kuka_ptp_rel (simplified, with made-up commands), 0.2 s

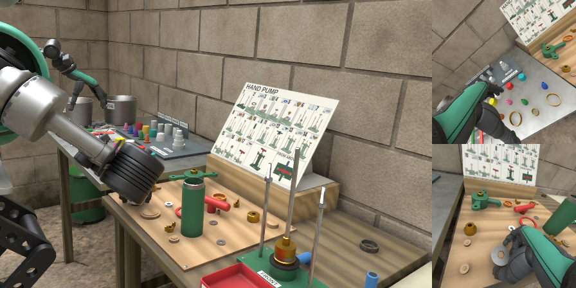R joints 58 30 -96 116 5 -90 134, 409 1 17, 24 32 -92, 83 -55 2, 33, tips 15 13 124, 15 80 125, 6 44 75, -10 40 66, -22 39 60. L joints -10 55 34 138 59 -90 23, 384 349 242, 0 0 -100, -100 0 0, 96, tips 15 12 123, 21 -106 124, 4 -106 125, -12 -107 122, -28 -104 102. Torso joints 262. Camera -24 -956 501, 58 77 -27, 81 -59 6

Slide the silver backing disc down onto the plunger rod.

R: PTP_REL {A1 -0.02, A2 -0.01, A3 0.00, A4 -0.06, A5 -0.02, A6 0.05, A7 0.01}
R: GRIP(25.2)
R: SET_thumb({thumb_x 0.0, thumb_y 3.1, thumb_z 0.0})
R: SET_index({index_x 0.0, index_y -2.6, index_z 0.0})
